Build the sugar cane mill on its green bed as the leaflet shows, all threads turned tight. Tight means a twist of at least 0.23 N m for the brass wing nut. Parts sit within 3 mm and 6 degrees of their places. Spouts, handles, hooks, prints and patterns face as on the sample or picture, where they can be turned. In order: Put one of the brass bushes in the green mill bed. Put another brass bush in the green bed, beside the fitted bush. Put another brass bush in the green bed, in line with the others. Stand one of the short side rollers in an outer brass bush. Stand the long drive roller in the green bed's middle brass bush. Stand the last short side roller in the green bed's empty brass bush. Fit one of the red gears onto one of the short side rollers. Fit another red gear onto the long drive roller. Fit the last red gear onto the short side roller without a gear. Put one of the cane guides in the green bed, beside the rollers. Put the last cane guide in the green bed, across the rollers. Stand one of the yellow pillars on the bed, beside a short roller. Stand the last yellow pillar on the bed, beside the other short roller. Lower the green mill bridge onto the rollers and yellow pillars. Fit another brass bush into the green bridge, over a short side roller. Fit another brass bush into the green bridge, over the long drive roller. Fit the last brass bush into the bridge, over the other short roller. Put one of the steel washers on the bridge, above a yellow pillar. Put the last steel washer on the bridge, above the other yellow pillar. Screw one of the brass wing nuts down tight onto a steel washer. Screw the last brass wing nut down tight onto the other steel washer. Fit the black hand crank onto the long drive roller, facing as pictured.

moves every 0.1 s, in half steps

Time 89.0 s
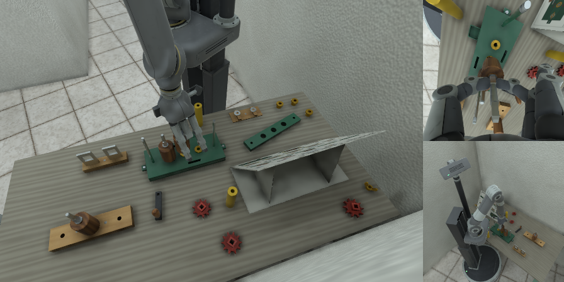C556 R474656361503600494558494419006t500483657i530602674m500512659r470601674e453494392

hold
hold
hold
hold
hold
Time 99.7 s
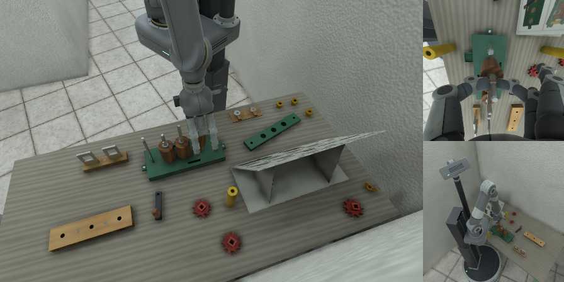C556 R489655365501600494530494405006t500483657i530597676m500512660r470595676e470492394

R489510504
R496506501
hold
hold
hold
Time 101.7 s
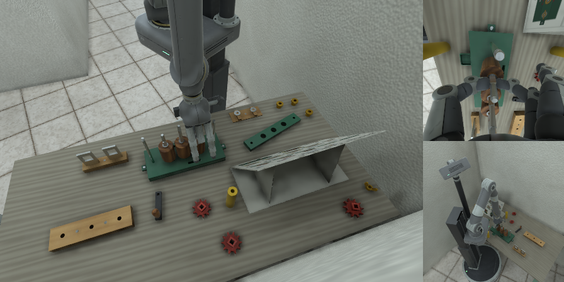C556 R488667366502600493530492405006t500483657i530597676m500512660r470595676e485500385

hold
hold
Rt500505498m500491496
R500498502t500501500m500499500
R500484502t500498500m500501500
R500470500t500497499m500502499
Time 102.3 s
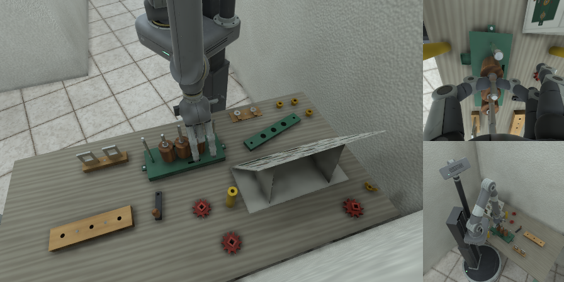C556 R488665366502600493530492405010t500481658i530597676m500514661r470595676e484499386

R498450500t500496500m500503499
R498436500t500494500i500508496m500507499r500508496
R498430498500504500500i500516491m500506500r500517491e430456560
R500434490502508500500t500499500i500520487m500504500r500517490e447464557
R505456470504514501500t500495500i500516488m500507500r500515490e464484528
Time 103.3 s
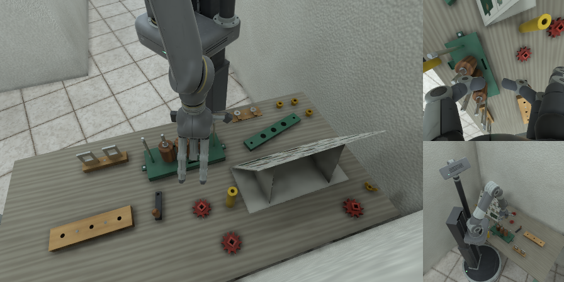C556 R490654341499600497487497401031t500472657i530622659m500526660r470624658e467496388

R507552408502558500500
R507552408500558498500
R507554408500556498500
R507554410500552498500
R505554418500544498500
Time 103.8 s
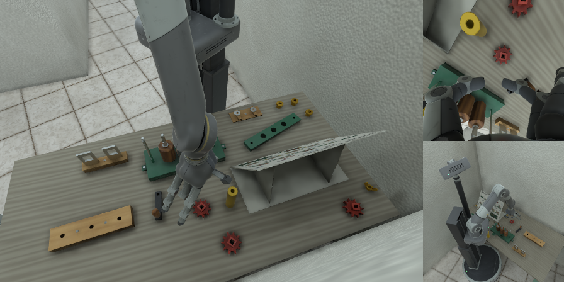C556 R491669316500600501439500421032t500471658i530624657m500526660r470625657e472515368

R504552432498532498500
R502542456498520500500
R502530478498510500500
R501516492
R498506498
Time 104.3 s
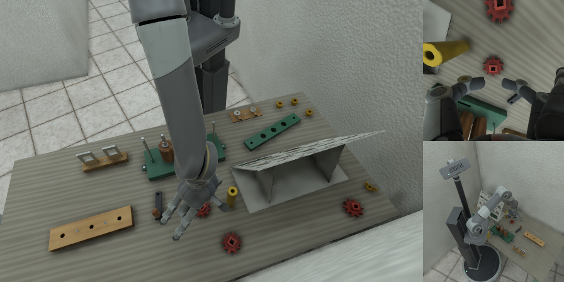C556 R492677308500600501428501430032t500472658i530624657m500526660r470625657e474527360

R498500500498500500500
hold
hold
R500514500
R500532500500498500500
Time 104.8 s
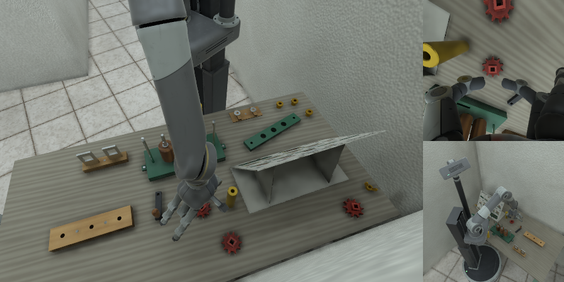C556 R492680308500600500428500430032t500472658i530624657m500526660r470625657e474527360

R498554502500496500500
R498568502500494502500
R500562502
R502546502498498500500
R500532500
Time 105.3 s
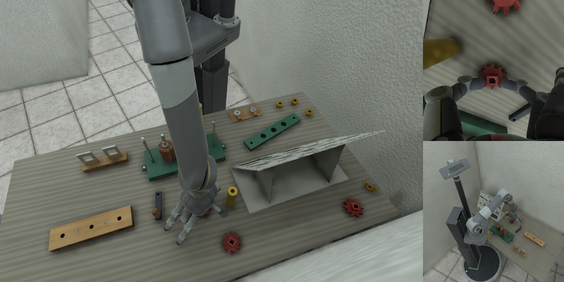C556 R492694308500600500431500428032t500472658i530624657m500526660r470625657e476539354

R498522502t500504500m500496500
R498512500t500512500m500488500
R500506500t500508500m500492500
Rt500501499i500498502m500498498r500498501
Rt500503497i500493506m500494495r500495505
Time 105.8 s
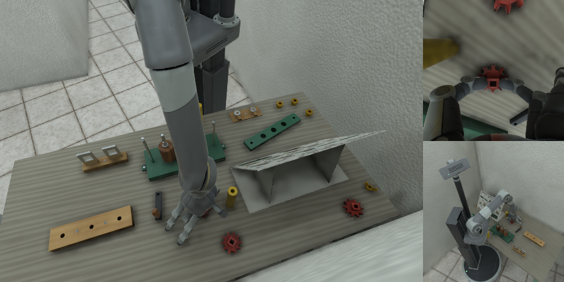C556 R492697308500600500431500428021t500476657i530624658m500520659r470623658e477541354

Rt500505496i500493506m500490493r500493506
Ri500492506m500490495r500492506
R498500502t500508498i500492506m500488495r500492506
R498488502500498500500i500492506r500492506
R497472504t500508498i500492505m500487495r500492505
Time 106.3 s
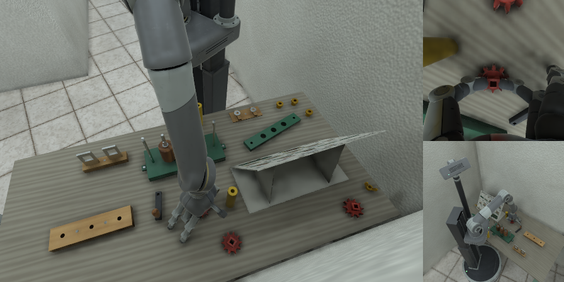C556 R491696308500600500431500427019t500478657i530613666m500520658r470613666e476541354

R491452517500492500500t500509497i500492505m500486494r500492505
R482436531500484500500i500492505r500492505
R470426543500476500500i500492505r500492505
R462420552502468502500i500492504m500485493r500492504
R460418560502462502500
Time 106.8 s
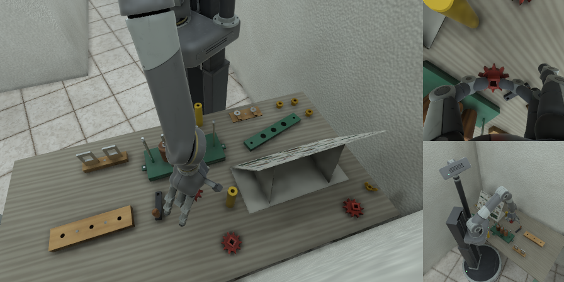C556 R484677319499600499449499414018t500478657i530599674m500520659r470599675e470523362

R460420562502458500500i500496502
R460420562502456500500i500496502r500496501e442428559
R459422559502454500500e445432565
R458422561502454500500e452434572
R460424564502454500500e453438579
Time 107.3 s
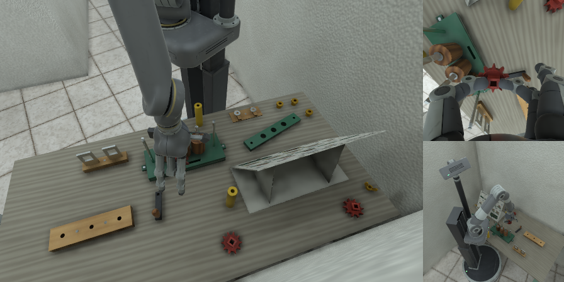C556 R473656336499600499489499401018t500478658i530595677m500519660r470594676e457502380

R457426565502456500500
R455430565502460500500
R455438565502466500500
R458454561502472500500
R467482549502478500500
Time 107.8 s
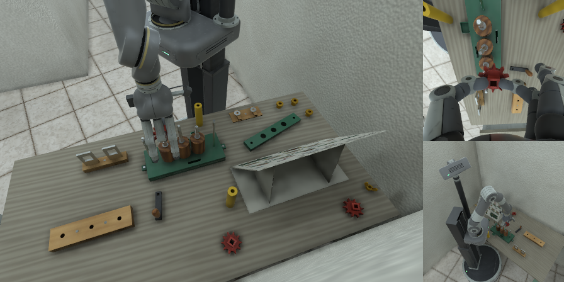C556 R462640353499600498523498403018t500478658i530595677m500519660r470594676e449488404

R477508534502486500500
R487524518502492500500
R495526507502494500500
R500516502
R500504500
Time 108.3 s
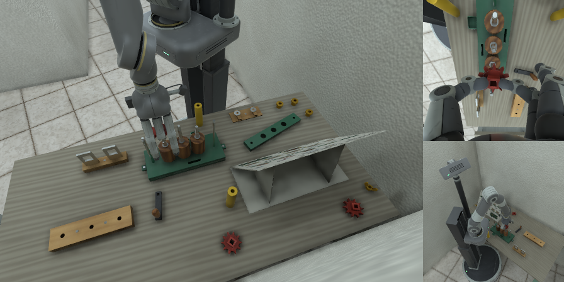C556 R459645357500600499530499404018t500478658i530594677m500519660r470594676e447489403

hold
hold
hold
R500508502502500502500
R499518506
R501520504
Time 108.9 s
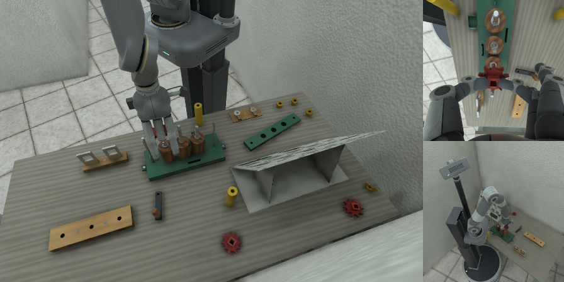C556 R459647357498600500529500404018t500478658i530594677m500519660r470594676e448490400

R500518502
R500518500
R500518500
R500524500
R500530500
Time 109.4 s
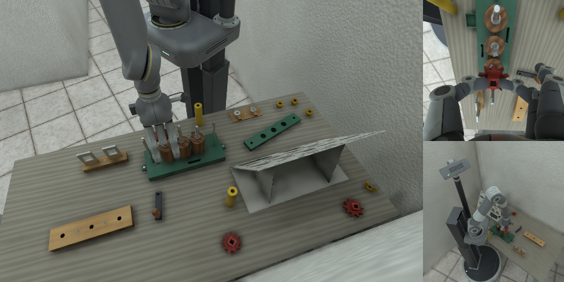C556 R459653357498600500529500404018t500478658i530594677m500519660r470594676e448493394

R500526500
R500520500
R500516502500502502500
R502518502
R500522500500500500500
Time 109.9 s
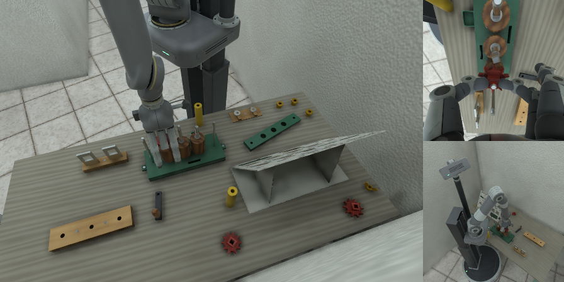C556 R459660358498600500529501404018t500478658i530594677m500519660r470594676e451497387

R500526500
R500522500
R500516500
hold
hold
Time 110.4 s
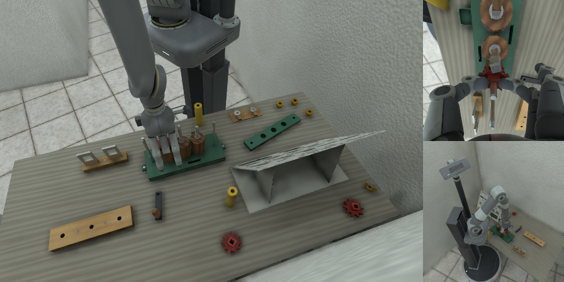C556 R459666357498600500529501404018t500478658i530594677m500519660r470594676e452501382

R500500502
hold
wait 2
Rt500505498m500492497
R500496500t500499500m500499500
R500482500t500498500m500501500
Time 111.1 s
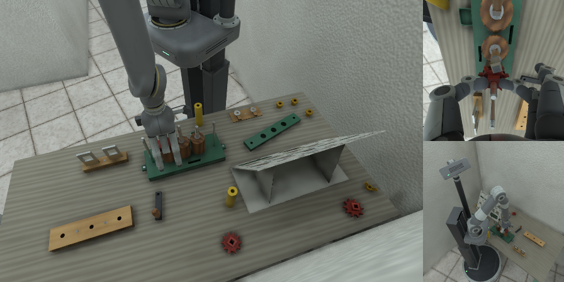C556 R459665357498600500529501404019t500478658i530594677m500520660r470594676e453501382

R500466500t500497499m500502499
R500448500t500496499m500504499
R500438498t500496500i500514493m500505500r500513494
R508442489500494500500i500517491r500520489
R518452477502488500500i500517490
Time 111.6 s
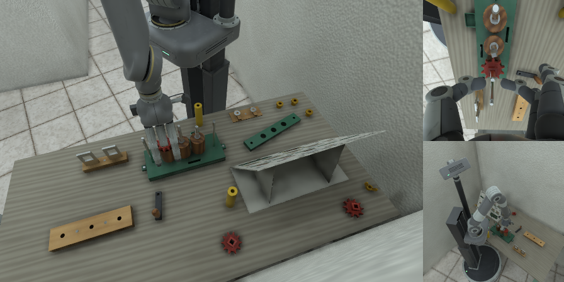C556 R460652356498600499531500405028t500473657i530605672m500525660r470605671e449492395

R535456454502480498500i500514490r500515489
R551456432500470498500i500512491m500501500r500511492
R557456423500462500500i500511491r500508494
R561456422500456500500r500505496
R564458420500452498500r500504497
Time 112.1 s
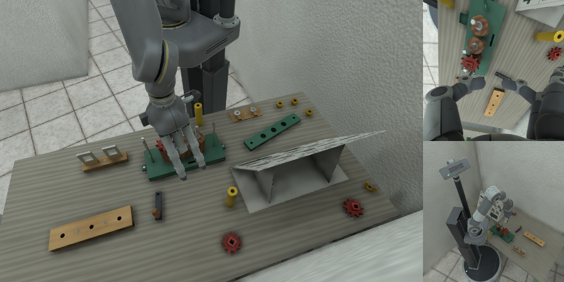C556 R472640341498600500554501416031t500472657i530622659m500526660r470621660e449492395

R562460420500448498500i500503497
R562460418500444500500i500504496
R564460418500442500500
R564464418500440498500
R562468418498438498500i500503497
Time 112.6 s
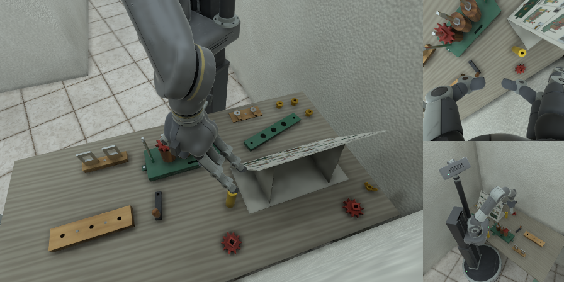C556 R489629319499600500589501455031t500472658i530622660m500526660r470625657e450500384

R562480416498438500500
R567494415500438500500
R564516416500438500500
R559538421498438500500i500503497
R551564434498440500500
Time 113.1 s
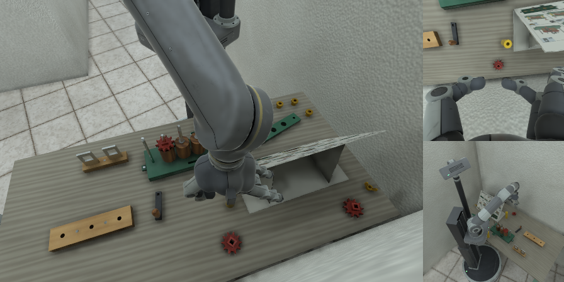C556 R508629293499600500598501519031t500472658i530621661m500526660r470625657e457518366

R540582446498442500500e523588441
R530596459498446498500i500503497
R522602469498450498500
R516606481498452500500i500503497
R511606486496456499500i500503497
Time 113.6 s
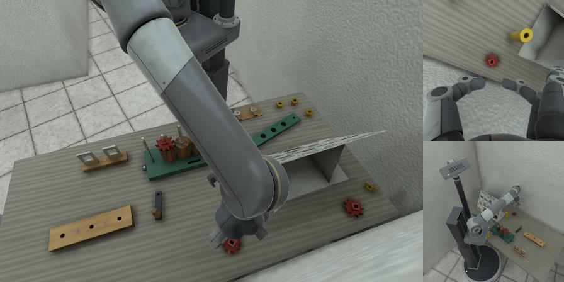C556 R517655283500600501576499565031t500472658i530619662m500526660r470625657e464542353

R506602491496464499500i500503497
R501590496498472500500i500503497
R500566500498480500500
R500542500498490500500
R500520500
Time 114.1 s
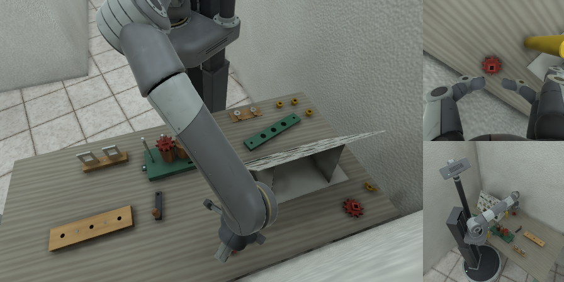C556 R518677281499600500559500581031t500472658i530616665m500526660r470625657e467556349

Ri500506495
hold
hold
Ri500505496
Ri500505496
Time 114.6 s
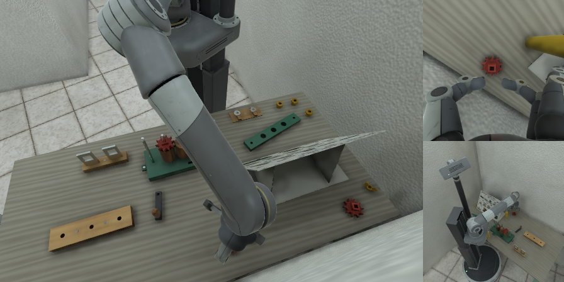C556 R518677281499600500559500581031t500472658i530618663m500526660r470625657e467557348

Ri500505496
Ri500504496
R500502500
R505512497500498500500
R507524493
